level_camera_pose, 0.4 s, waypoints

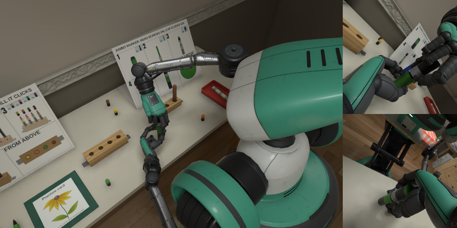R -54 743 608, 0 100 0, 52 0 -86, 35, tips 15 21 124, 24 71 125, 6 72 125, -10 40 63, -21 40 57. L -58 795 605, 56 0 83, 83 0 -56, 22, tips 16 -27 124, 24 -64 125, 6 -64 124, -11 -43 56, -22 -42 51. Base. Camera 1663, -1 75 66, 100 1 0
R486686402500600500552500414035t500500500i500500500m500500500r500500500l500500500 L486699401556500583583500444022t500500500i500500500m500500500r500500500l500500500 B500500500

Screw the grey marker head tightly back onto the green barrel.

R486685402500600500600500493034r500500503l500500503 L486699401556501583583500444008t503461482i497520492m499520490l501500500
